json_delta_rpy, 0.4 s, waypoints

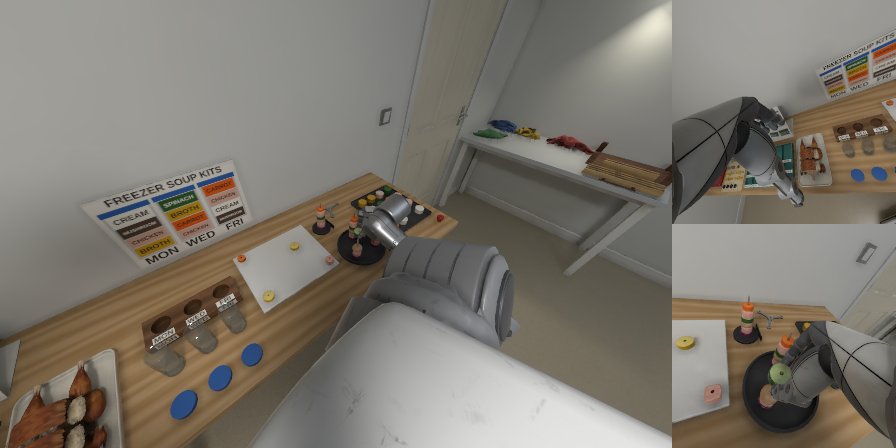R 329 -640 161, 25 16 -96, 52 -85 0, 20, tips 15 26 134, 17 76 135, 7 49 68, -12 46 60. L 473 118 636, 0 0 -100, -100 0 0, 104, tips 9 10 133, 25 -112 135, 6 -113 135, -11 -113 131. Base. Head -59 43. Camera 96 -73 765, 37 -63 -68, -86 -51 0

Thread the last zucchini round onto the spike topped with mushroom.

{"right": {"position": {"x": 0.7, "y": -0.5, "z": -58.1}, "rotation": {"roll": -0.1, "pitch": 0.0, "yaw": -0.1}, "grip": 0.04, "thumb": {"thumb_x": 1.0, "thumb_y": 8.0, "thumb_z": -2.0}, "index": {"index_x": 1.0, "index_y": -8.0, "index_z": -2.0}, "middle": {"middle_x": 0.0, "middle_y": -0.3, "middle_z": 0.0}, "ring": {"ring_x": 0.0, "ring_y": 0.0, "ring_z": -0.1}}, "left": {"position": {"x": 0.2, "y": -0.1, "z": -0.1}}, "base": {"forward": -0.1, "left": 0.1, "turn_left": 0.0}}
